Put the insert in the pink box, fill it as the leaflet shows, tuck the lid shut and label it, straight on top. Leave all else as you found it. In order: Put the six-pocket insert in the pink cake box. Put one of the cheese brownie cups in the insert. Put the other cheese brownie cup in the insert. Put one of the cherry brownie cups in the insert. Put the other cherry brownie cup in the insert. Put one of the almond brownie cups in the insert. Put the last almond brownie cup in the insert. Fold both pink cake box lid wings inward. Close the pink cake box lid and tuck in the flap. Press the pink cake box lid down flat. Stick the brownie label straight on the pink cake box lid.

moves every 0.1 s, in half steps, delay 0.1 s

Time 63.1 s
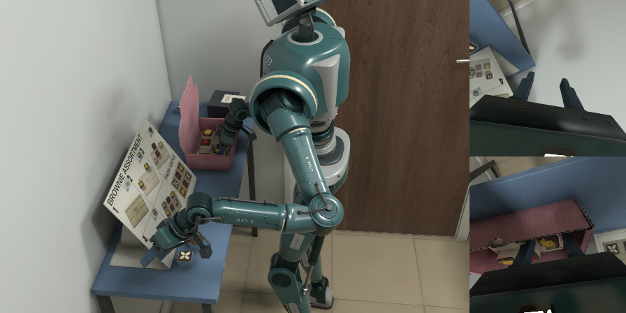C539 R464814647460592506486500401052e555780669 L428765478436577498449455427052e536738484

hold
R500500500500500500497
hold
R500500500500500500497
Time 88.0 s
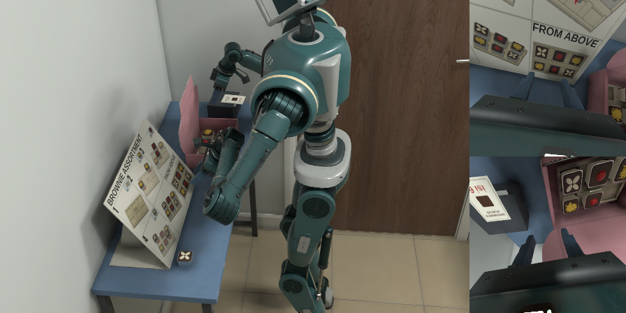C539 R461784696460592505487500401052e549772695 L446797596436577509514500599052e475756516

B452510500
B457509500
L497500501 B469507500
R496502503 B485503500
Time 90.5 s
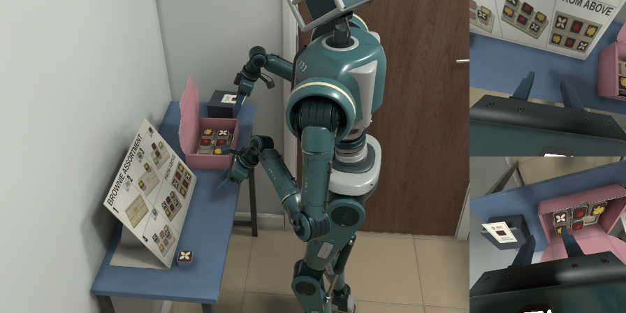C539 R483783685460592505487500401052e570772684 L467797585437577509514500599052e534776515

L450516461494496490500
L440518440493496488500
L441514423496496489500e475480459
L447506411499496493500e488472446
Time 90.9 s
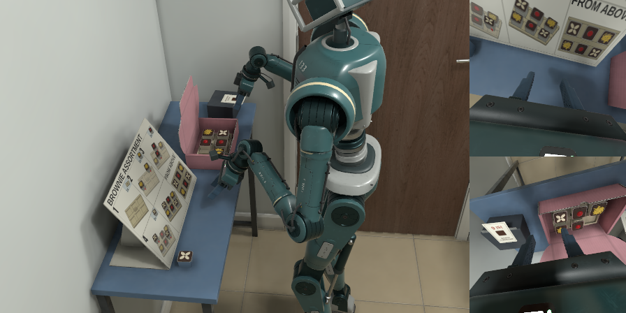C539 R483783685460592505487500401052e570772684 L459800577441580505512503599052e528775512

L456502406498498495505e495466436
L462498402e500460429
L467494401502498501504e510456427
L472488400503498504500e518448424
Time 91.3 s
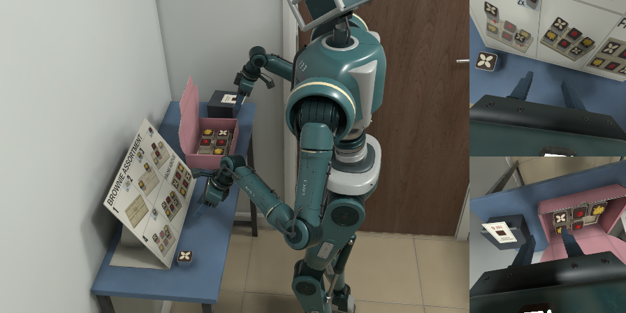C539 R483783685460592505487500401052e570772684 L449801557444583503510503599057e527767498

L481486400503500504504e524442425
L489486397504500506500e537436427
L495486403504500511500e547434434
L505492420501500512500e549446452
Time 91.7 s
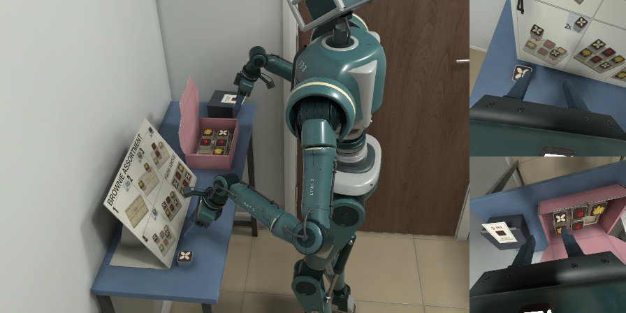C539 R483783685460592505487500401052e570772684 L444798535441581505509501600064e532755482

L511500443500500509500e544464472
L507502470499500506500
hold
L500500500500500500500
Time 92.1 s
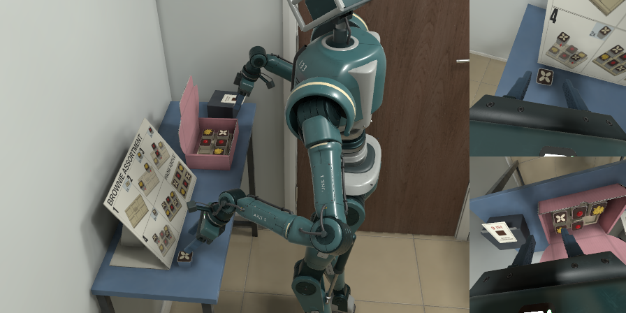C539 R483783685460591505487500401052e570772684 L445797522436577506510500600064e541746475

hold
L500500500
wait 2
L500502500
hold
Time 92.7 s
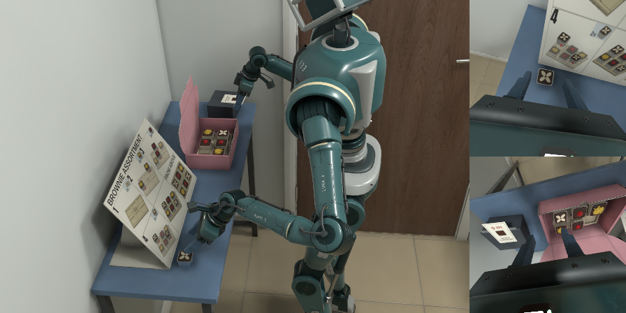C539 R483783685460592505487500401052e570772684 L445797522436577506510500600064e541746475

hold
hold
L490526502
L480550504
L477558502
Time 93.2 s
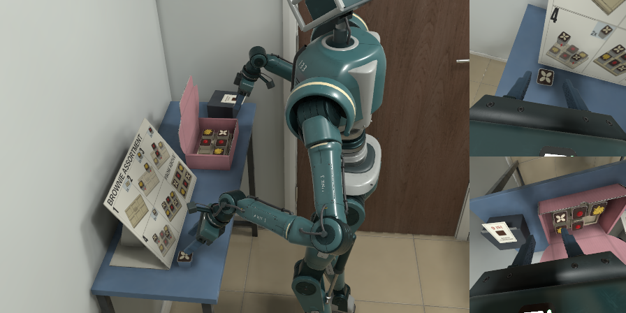C539 R483783685460591505487500401052e570772684 L444799522436576506510500600064e540747476

L479554501e492534527
L484550501e496532527
L488542503e494524522
L492524503e495512511
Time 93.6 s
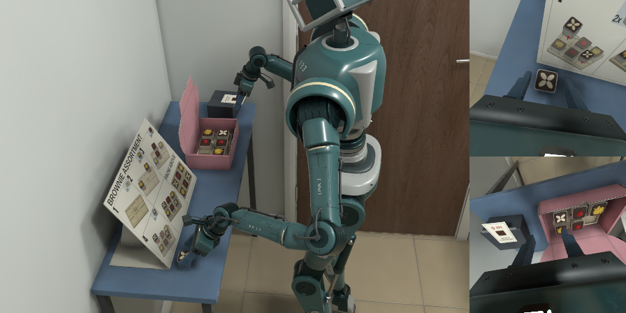C539 R483783685460592505487500401052e570772684 L440811523436577506510500600064e538754481

Le498504504
hold
L501500498500500500497
hold
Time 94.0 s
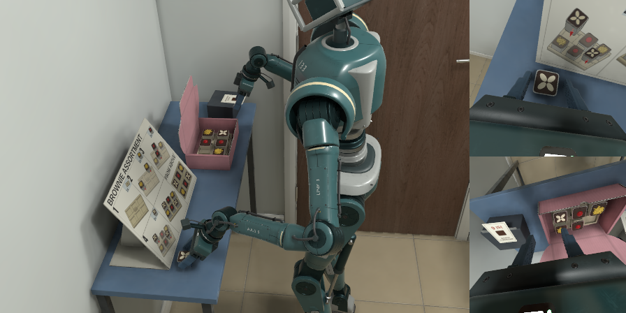C539 R483783685460592505487500401052e570772684 L439814523436577506510500600064e537756483

L500500500500500500497
hold
L500500500500500500497
hold
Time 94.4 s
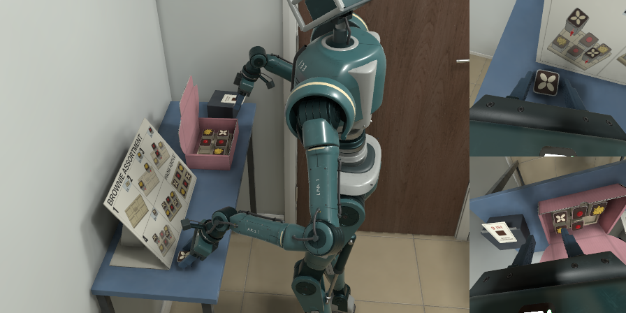C539 R483783685460592505487500401052e570772684 L439814523436576506510500600058e537756482

L500500500500500500497
hold
L500500500500500500497
hold
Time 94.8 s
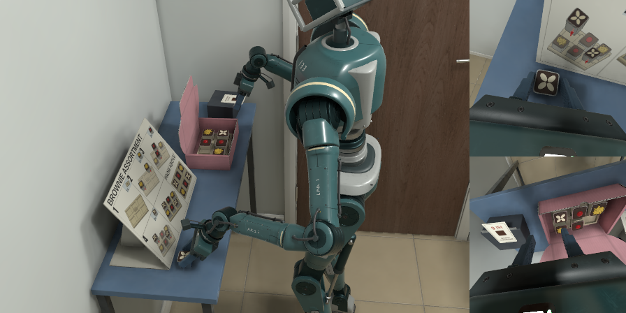C539 R483783685460592505487500401052e570772684 L439814523436576506510500600052e537756482

L500500500500500500497
hold
L500500500500500500497
hold
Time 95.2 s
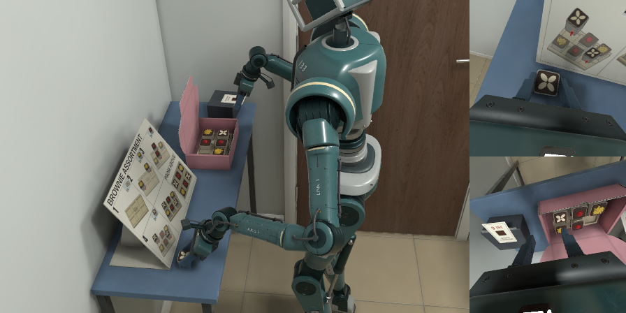C539 R483783685460592505487500401052e570772684 L439814523436576506510500600046e537756482

L500500500500500500497
hold
L500500500500500500497
L500500500500500500497
L500500500500500500497
L500500500500500500497
hold
L500498504500500500497
L500482524
L498462550
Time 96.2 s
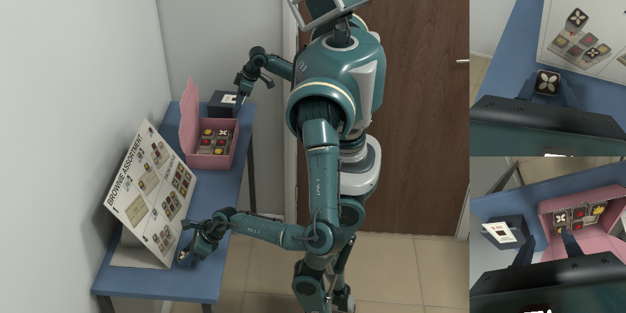C539 R483783685460592505487500401052e570772684 L439814523436576506510500600042e537756483

L500450571
L501450582
L500452589e471538546
L500456593500502500500e469542556
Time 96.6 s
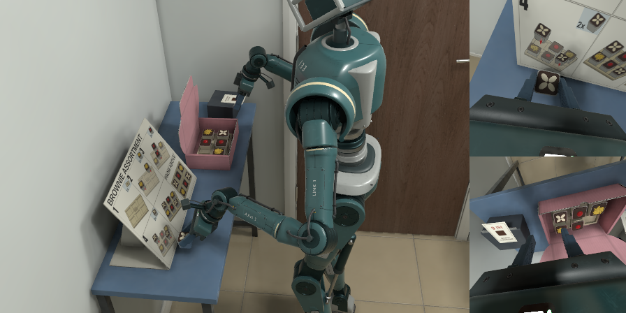C539 R483783685460592505487500401052e570772684 L439805537436577506510500600042e533760487

L503462597
L505466597
L505470597
L505472597e468532582
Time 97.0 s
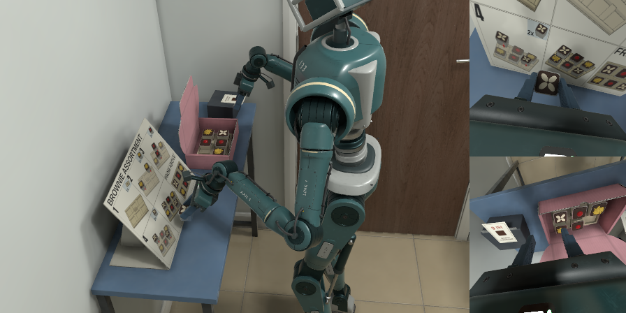C539 R483783684460592505487500401052e570772684 L440796558436577507511500599042e526769501

L507476598e472528586
L508480599502500501500e471522584
L508484601e473516585
L508486601e474510587
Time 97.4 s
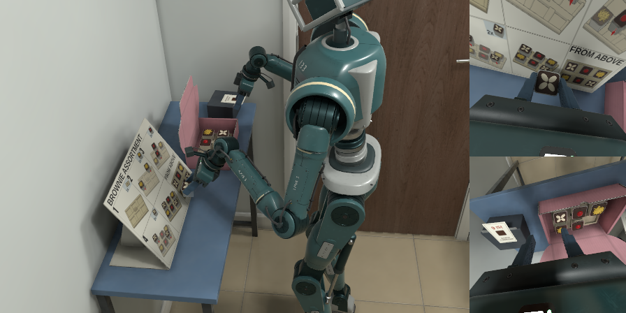C539 R483783685460592505487500401052e570772684 L441791579436577507511500599042e519775519

L509488602500502500500e478504585
L509492602e482500584
L509496602
L509498602502502501500
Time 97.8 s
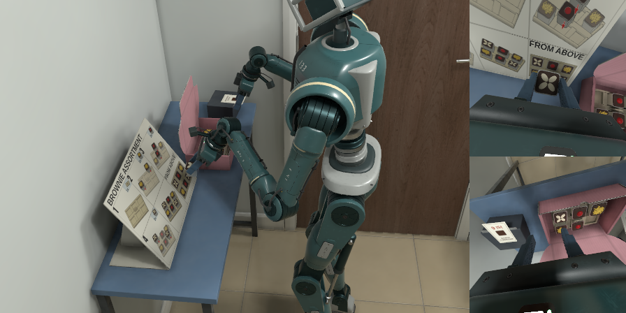C539 R483783685460592505487500401052e570772684 L443789601436577507512500599042e514776538

L511502603
L512506601
L512512601500502500500
L511520598e482472567
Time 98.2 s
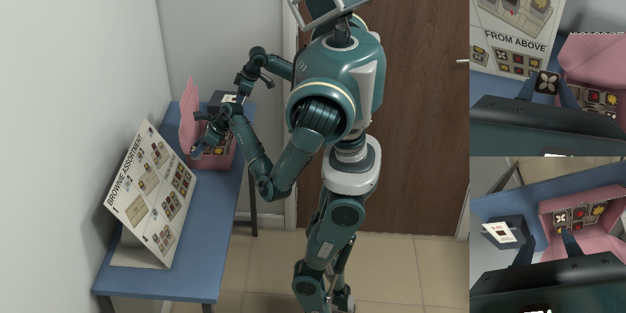C539 R483783684460592505487500401052e570772684 L445789624436577508512500599042e511773555

L509534593502502501500e484472561
L505546582502504501500
L506550558
L503546530
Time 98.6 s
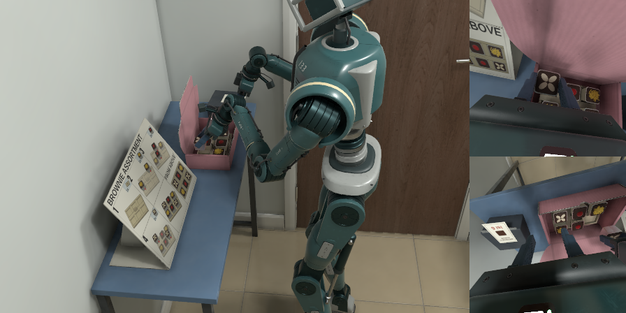C539 R483783685460592505487500401052e570772684 L447796644436576509514500599042e509767570

L501530512
hold
hold
hold
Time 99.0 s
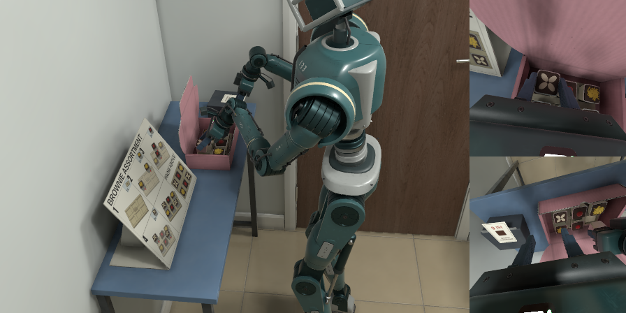C539 R483783685460592505487500401052e570772684 L448802648436576509514500599042e509766573

L499518497
L499534497500498500500
L499542497e496498500
L500536500e487494498
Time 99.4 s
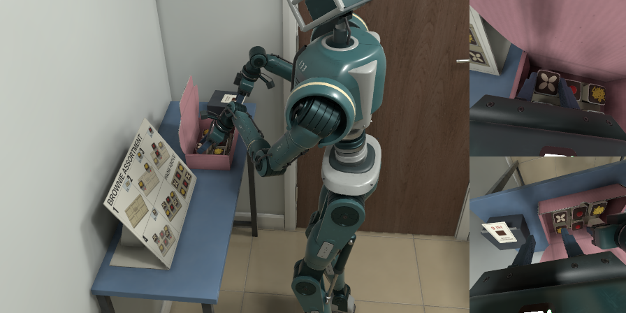C539 R483783685460592505487500401052e570772684 L448807648436576509513500599042e510766573

L498530499e489496499
L500522500500500500510
hold
L500504500
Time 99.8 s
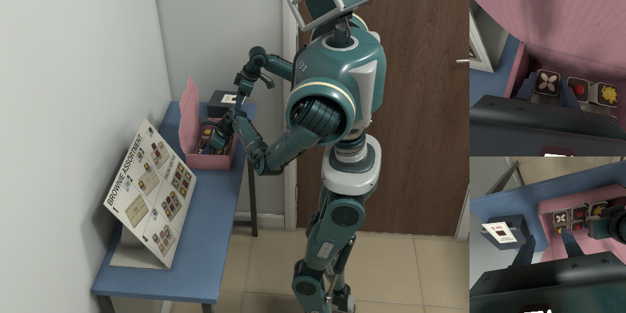C539 R483783685460592505487500401052e570772684 L448813648436576508513500599049e508765572

hold
hold
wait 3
L500498500
hold
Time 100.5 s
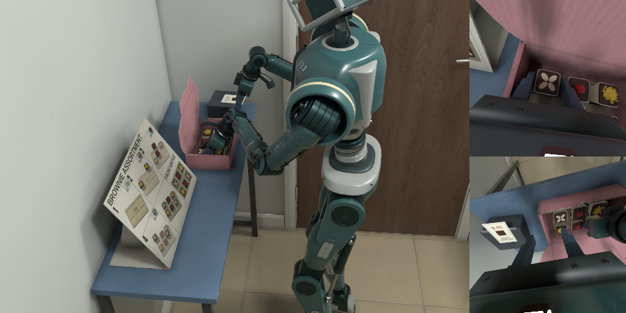C539 R483783685460592505487500401052e570772684 L448813648436576508513500599052e508765572

hold
L500500500
hold
L500496500
L500478500
R500500500500500500497 L502456501501498498500
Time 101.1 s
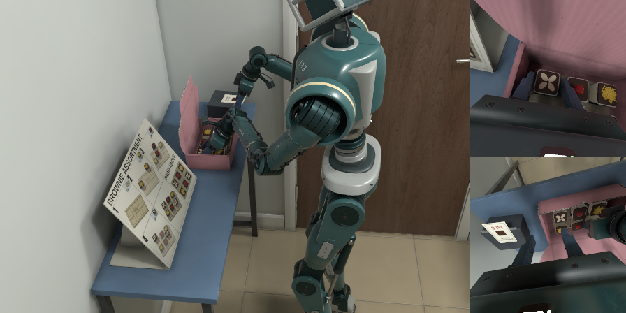C539 R483783685460592505487500401052e570772684 L448812648436576509513500599052e508765572

R496496503500496500500 L508442502503492493500
R490490506500492500497 L513436500507486486500
R486486511502488501497 L515436496512478479500
R481484511502484501500 L514436489515474478500e483486508
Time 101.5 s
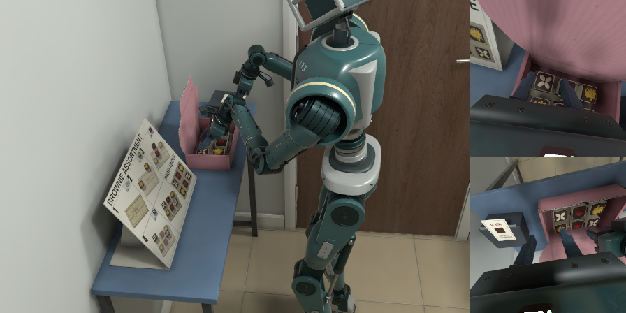C539 R481782685460591504491500400046e569771685 L450799648441581507506495600052e507764573

R473480514500476500497 L512440484515474478500e473484501
R467474518500468500500 L509446482515474478500e470484499
R466472520499462502497 L505452480515472478500e479488501
R466474520499462502500 L503456479515472478500e482490500
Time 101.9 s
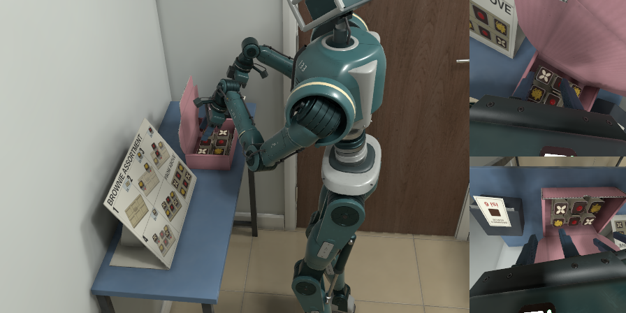C539 R476778688459591497508500400043e563768691 L452788645453588507487486598052e503761574

R466476520501464503497 L503460479517472479500e480490495
R467478518501464503500 L502464477516472481500e478490490
R467480518499462502497 L500468476516472481500e479490488
R467480518499462502500 L499470475516472481500e478492485
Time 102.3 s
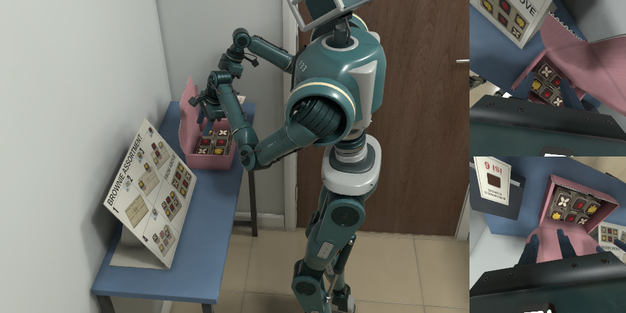C539 R468772693460590484538501408034e556762697 L453778640466594509462477590052e499759573

R467480518499464502500 L498472477516474481500e475492482
R468482516500464500500 L498474477516474481500e473490478
R468484516500464500500 L496476476518472480500e484496482
R468486516499462502500 L494478475518472480500e491500482
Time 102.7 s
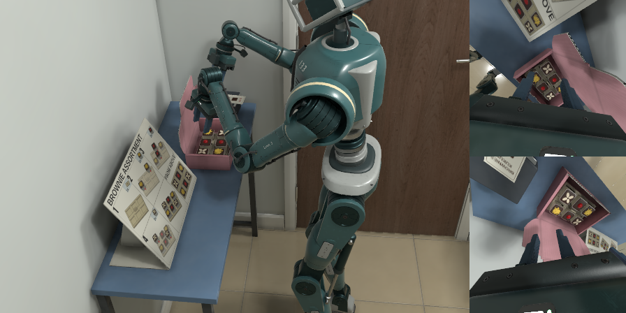C539 R461767697466590473562501422034e547755701 L452772634478596515441474576052e494758569

R468486516499462502500 L495482478517472482500e489500481
R469488514497464501500e461454517 L492482479517472482500e492502483
R469490514497464501500 L491484478517474482500e492502481
R472490518499464502500 L491488478517474482500e486500469
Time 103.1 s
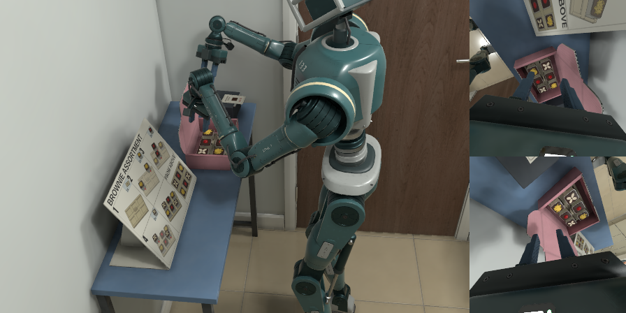C539 R454764700474589463582500442034e537747703 L451767630488596525423475558052e492758565

R471492515499462502500 L489490477517474482500e481498460
R472496513497462501500 L489492477517472482503e483500457
R473502514496464500500 L487494481519472483500e484500455
R476506513496466498500 L484496482519474483500e487500452
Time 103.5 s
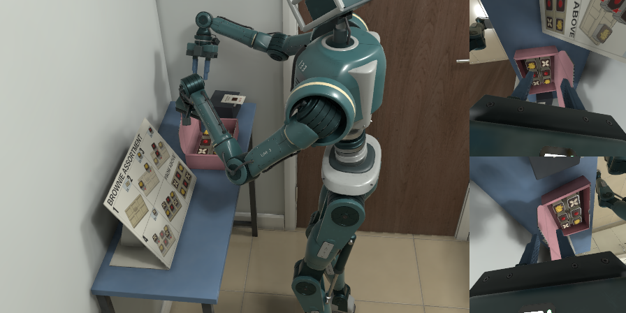C539 R448763703484588455595500467034e526736703 L449765625494593536410480538055e488758557

R482514509498472499500 L483500481519474483500e494504457
R490520506497480501500 L484504482519474483500e507512470
R497516505497488501500 L483508485520474485500
L479512488520472485500
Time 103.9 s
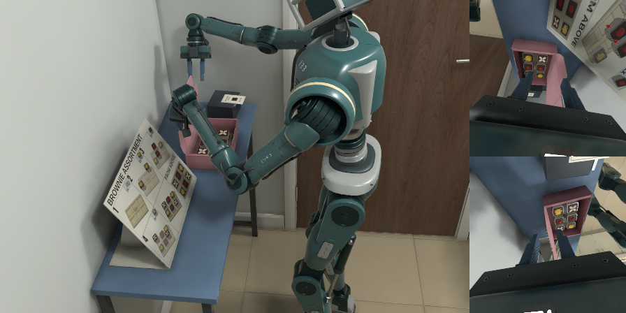C539 R445766705493586450599500486034e516726698 L445765621497587548402488516055e487759548

L476520491520472485500
L475528497519474487500
L477532507518478491500
L481532511514484493500
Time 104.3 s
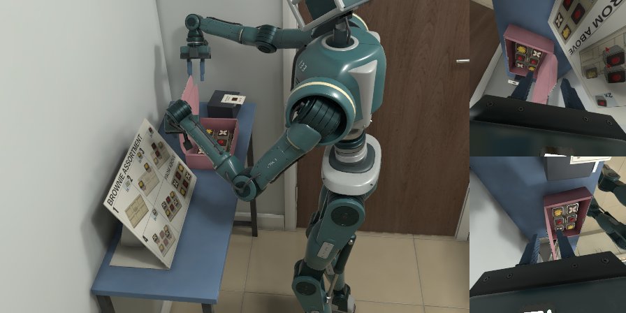C539 R445767705493587450599500487034e515725698 L439770619495580560400498495055e492764546

L489520508508492497500
hold
hold
L500500500
R499502497 L499502502
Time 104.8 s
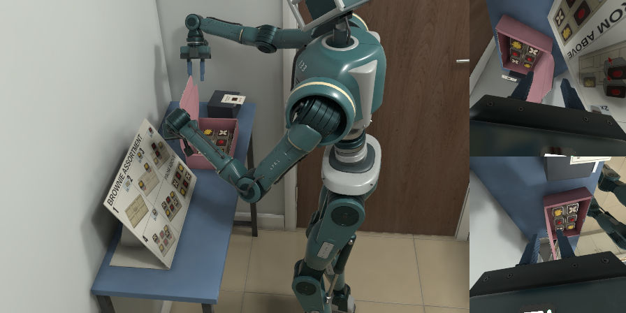C539 R445767705493587450599500487034e516725698 L438774621494577564401500490055e495766547

R497516488500502500500 L496506514500502500500
R498530477500504500500 L494512526500504500500
R498540472 L494520531
R497540474 L498524528
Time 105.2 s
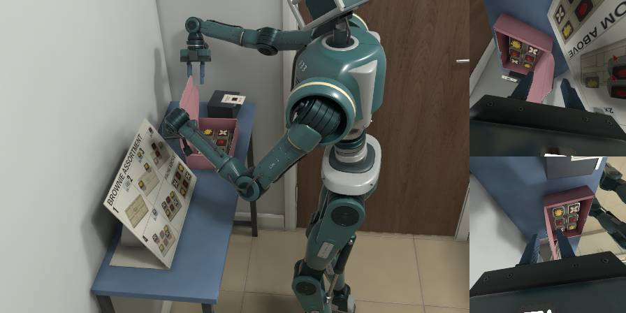C539 R445770703493587451599500485034e517729698 L437775624495577564400500491055e495765548

R496536476 L499524522
R498532481 L499522517
R498520490 L499512511
L500504504
